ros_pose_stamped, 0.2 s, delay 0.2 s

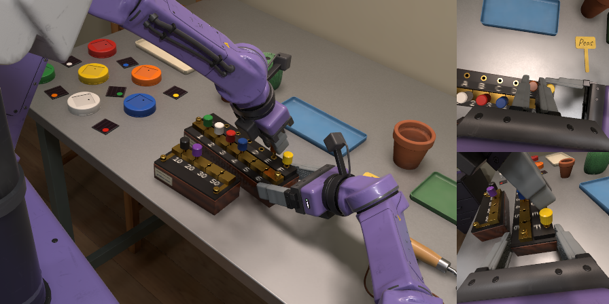R 579 200 36, -9 91 -41, 100 10 0, 75. L 600 246 86, 49 5 -87, 9 -100 0, 16. Camera -14 -359 732, 50 60 -62, 79 -61 5
right_pose: {position: {x: 0.5790, y: 0.1997, z: 0.0361}, orientation: {x: -0.566, y: -0.622, z: -0.364, w: 0.401}}
right_gripper: {position: 0.0749}
left_pose: {position: {x: 0.6004, y: 0.2464, z: 0.0863}, orientation: {x: -0.966, y: -0.045, z: -0.256, w: 0.012}}
left_gripper: {position: 0.0160}

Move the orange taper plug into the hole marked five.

right_pose: {position: {x: 0.5790, y: 0.1999, z: 0.0302}, orientation: {x: -0.569, y: -0.623, z: -0.360, w: 0.398}}
right_gripper: {position: 0.0646}
left_pose: {position: {x: 0.5806, y: 0.2537, z: 0.1003}, orientation: {x: -0.965, y: -0.045, z: -0.259, w: 0.012}}
left_gripper: {position: 0.0000}
